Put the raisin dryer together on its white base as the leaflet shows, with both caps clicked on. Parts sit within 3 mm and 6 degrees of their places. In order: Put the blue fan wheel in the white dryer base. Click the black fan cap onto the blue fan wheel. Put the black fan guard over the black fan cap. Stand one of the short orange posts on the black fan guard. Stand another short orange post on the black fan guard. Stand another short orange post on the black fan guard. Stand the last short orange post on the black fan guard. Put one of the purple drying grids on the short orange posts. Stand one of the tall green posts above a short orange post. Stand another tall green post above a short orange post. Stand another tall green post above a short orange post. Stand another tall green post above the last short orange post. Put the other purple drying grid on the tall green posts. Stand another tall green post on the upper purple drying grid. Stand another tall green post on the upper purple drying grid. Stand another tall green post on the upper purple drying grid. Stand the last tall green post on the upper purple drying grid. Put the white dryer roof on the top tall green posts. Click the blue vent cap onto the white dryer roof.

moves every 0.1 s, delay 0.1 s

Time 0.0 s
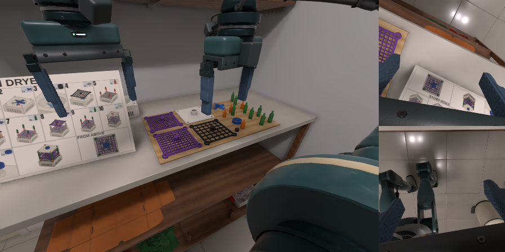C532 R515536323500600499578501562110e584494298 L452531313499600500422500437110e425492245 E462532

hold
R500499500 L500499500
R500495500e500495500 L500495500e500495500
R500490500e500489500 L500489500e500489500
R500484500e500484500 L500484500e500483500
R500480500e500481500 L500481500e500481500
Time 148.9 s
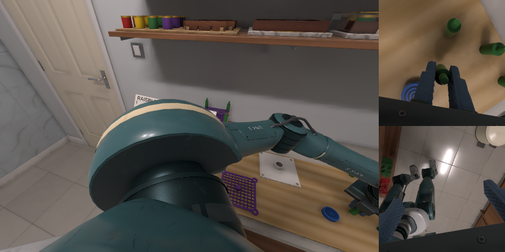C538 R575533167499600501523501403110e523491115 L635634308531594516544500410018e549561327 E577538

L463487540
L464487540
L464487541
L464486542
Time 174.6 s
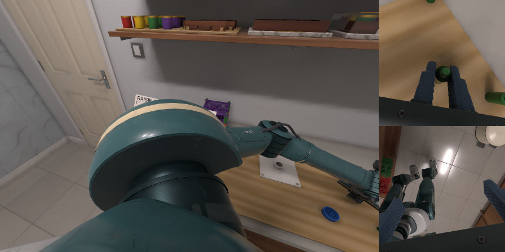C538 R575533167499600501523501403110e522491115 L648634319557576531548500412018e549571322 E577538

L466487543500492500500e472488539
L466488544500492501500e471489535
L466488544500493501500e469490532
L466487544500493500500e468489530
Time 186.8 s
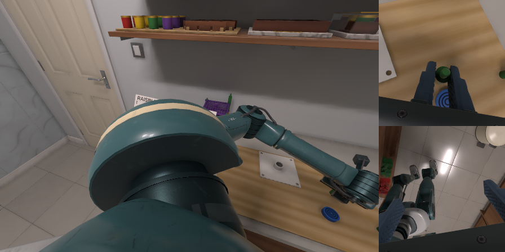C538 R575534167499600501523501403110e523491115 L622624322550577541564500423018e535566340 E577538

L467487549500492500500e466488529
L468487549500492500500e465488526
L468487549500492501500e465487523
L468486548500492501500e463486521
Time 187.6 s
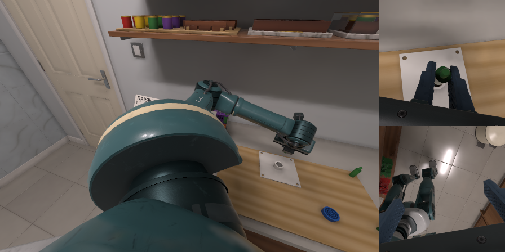C538 R575533167499600501523501403110e522491115 L595613362539576551580500440018e505555358 E577538

L467487547500493500500
L466487547500493500500
L465488546500493500500
L464488546500494500500
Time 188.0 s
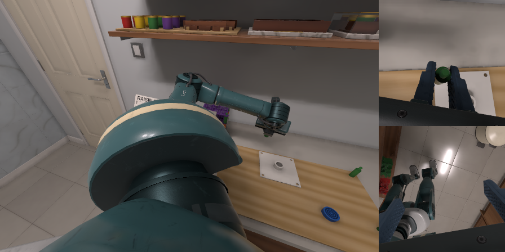C538 R575533167499600501523501403110e522491115 L580607381534577555585499448018e489550361 E577538

L464488546500494501500
L463489546501494501500
L463489544501495500500
L462490543500496500500
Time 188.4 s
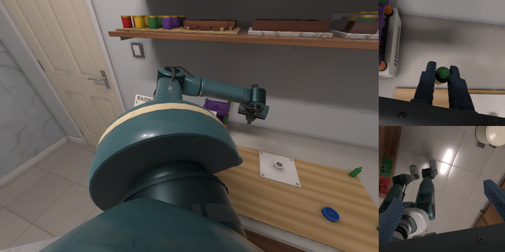C538 R575533167499600501523501403110e522491115 L565603399529576558589500455018e476546360 E577538

L462490543500496500500
L461491543500496500500
L460491543500496500500
L460491542500497500500e479495495
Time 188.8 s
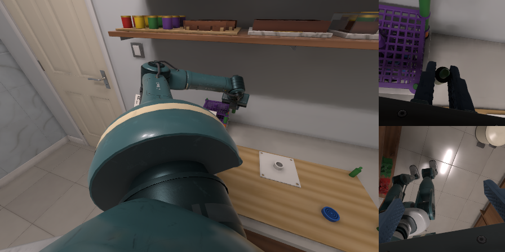C538 R575533167499600501523501403110e522491115 L550599415526577559591500459018e468542359 E577538

L460491541500497499500e483498495
L460491541501497499500
L460491542501497500500
L461492541500497500500
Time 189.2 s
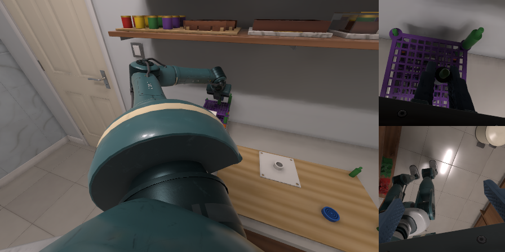C538 R575533167499600501523501403110e523491115 L533595432524576560593500463018e461541356 E577538

L463493539500497500500
L470499531
L482509519501498500500
L493513508
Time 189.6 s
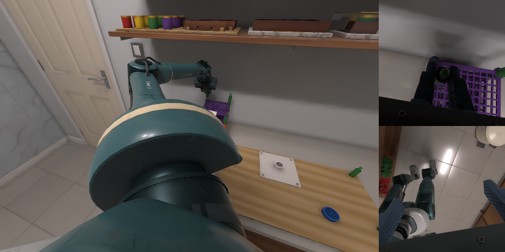C538 R575533167499600501523501403110e523491115 L519594446522576561594499466018e460540356 E577538

L498509502
hold
hold
hold
L503500507
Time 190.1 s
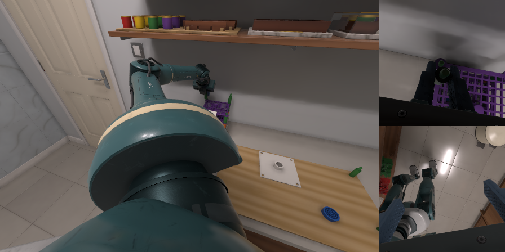C538 R575533167499600501523501403110e522491115 L518597448521576561595500467018e461541356 E577538

L506501514
L509501517
L508502515
L504504509
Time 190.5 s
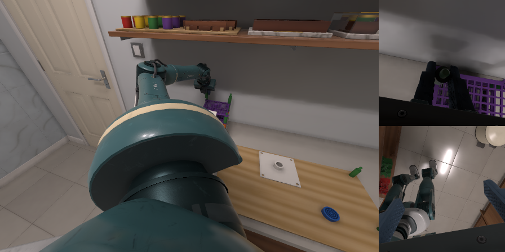C538 R575533167499600501523501403110e522491115 L520597452521576561594500467018e466542358 E577538

L501508503
L499510500
L500510500
L500510500
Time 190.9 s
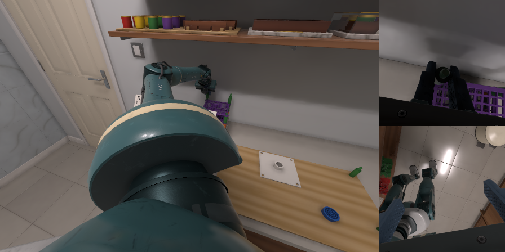C538 R575533167499600501523501403110e522491115 L521601454521576561595500467018e470544359 E577538

L500509500
L500505500
hold
hold
